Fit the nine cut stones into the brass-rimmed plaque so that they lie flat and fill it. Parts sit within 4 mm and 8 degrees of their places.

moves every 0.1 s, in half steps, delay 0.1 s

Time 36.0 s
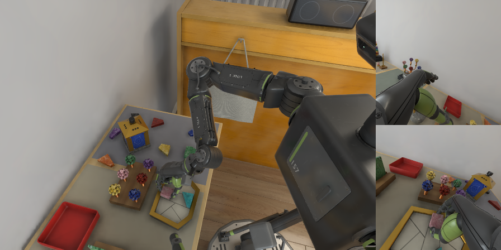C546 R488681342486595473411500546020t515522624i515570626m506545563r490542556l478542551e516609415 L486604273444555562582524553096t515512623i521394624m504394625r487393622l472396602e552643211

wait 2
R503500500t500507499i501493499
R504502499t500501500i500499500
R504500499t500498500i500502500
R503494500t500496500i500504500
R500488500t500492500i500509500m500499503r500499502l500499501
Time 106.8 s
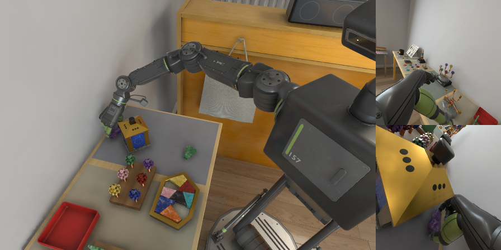C546 R426686414484598506455498411032t515515624i515579625m507544568r490540560l479540554e509606436 L520604248423555531550524583096t515512623i521394624m504394625r487393622l472396602e607643221

R503486497m500500497r500501498l500500498
R503466500
R504446499500498500500m500501498r499501499l500501499
R507428497500486500500
R509416495502472499500m500501498r499501499l500501499
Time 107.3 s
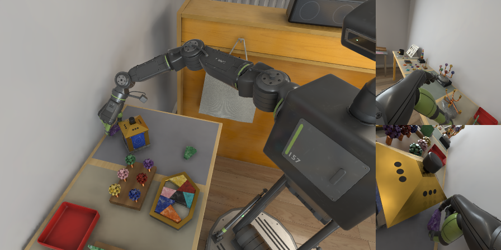C546 R426679413484598506456498410032t515515624i515579625m507544564r490541558l479540552e511604438 L520604248423555531550524583096t515512623i521394624m504394625r487393622l472396602e607643221

R509408492502464499500e492482496
R511404491499464498500e491482492
R514400489499464498500r500502499e491484492
R519398485500464500500e488484489
R524396478500466500500e487482487
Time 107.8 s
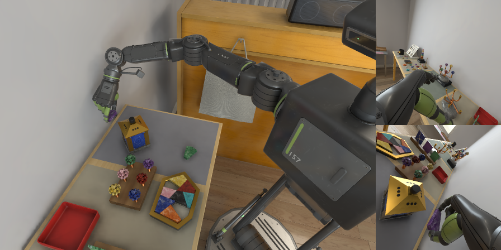C546 R429652411482598501489499401032t515515624i515579625m507545562r490542556l478541551e510598438 L520604248423555531551524583096t515512623i521394624m504394625r487393622l472396602e608643221

R528400475500466500500e489480486
R536404468502468499500
R543410460500470497500
R551420451499470498500
R559434442500470500500
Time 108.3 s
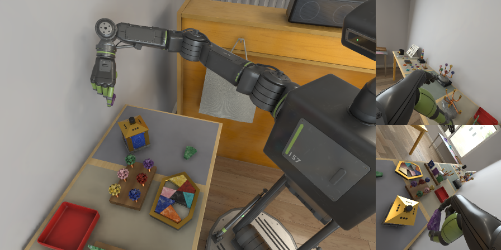C546 R437628404483598496517499401032t515515624i515579625m507545562r490543556l478541551e509594436 L520604248422555531550524583096t515512623i521394624m504394625r487393622l472396602e607643221

R568452435500472500500
R573468431499472498500
R574490430499474498500
R576508429499474498500
R573526431499474498500
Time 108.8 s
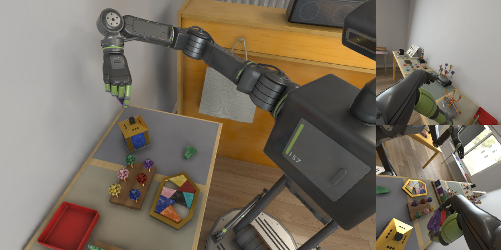C546 R455618386484598492543499410032t515515624i515579625m507545562r490543556l478541551e512594439 L520604248423555531550524583096t515512623i521394624m504394625r487393622l472396602e607643221

R570540434499474498500
R563556439499476498500
R557566444499476498500
R552576450498476501500
R549580455498476501500
